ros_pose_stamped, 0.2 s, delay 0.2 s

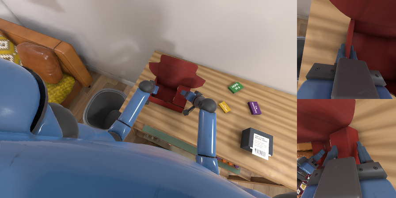R 549 -68 83, 56 37 -74, -4 -88 -48, 60. L 562 155 31, 54 -1 -84, -7 -100 -3, 13. Base. Camera 89 22 825, 43 15 -89, 33 -94 0
right_pose: {position: {x: 0.5493, y: -0.0678, z: 0.0829}, orientation: {x: -0.928, y: 0.093, z: -0.281, w: 0.228}}
right_gripper: {position: 0.0600}
left_pose: {position: {x: 0.5620, y: 0.1555, z: 0.0313}, orientation: {x: -0.959, y: 0.037, z: -0.282, w: 0.003}}
left_gripper: {position: 0.0127}
base: {forward: 0.0000, left: 0.0000, turn_left: 0.000}

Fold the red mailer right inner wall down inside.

right_pose: {position: {x: 0.5501, y: -0.0609, z: 0.0425}, orientation: {x: -0.956, y: 0.042, z: -0.283, w: 0.062}}
right_gripper: {position: 0.0530}
left_pose: {position: {x: 0.5626, y: 0.1555, z: 0.0295}, orientation: {x: -0.958, y: 0.039, z: -0.282, w: 0.017}}
left_gripper: {position: 0.0000}
